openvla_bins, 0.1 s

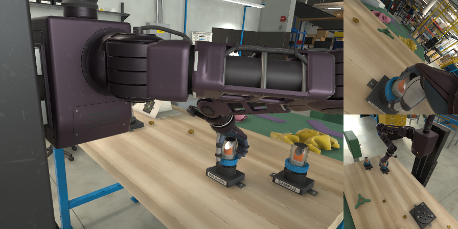R 158 118 703, -5 96 29, 78 -15 61, 53, tips 13 7 105, 18 72 105, 4 73 105, -10 67 102, -23 69 91. Base. Camera 380, 4 -96 -29

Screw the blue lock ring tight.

129 128 127 128 134 129 123 129 119 129 129 134 128 127 131 128 128 128 128 128 128 128 128 128 128
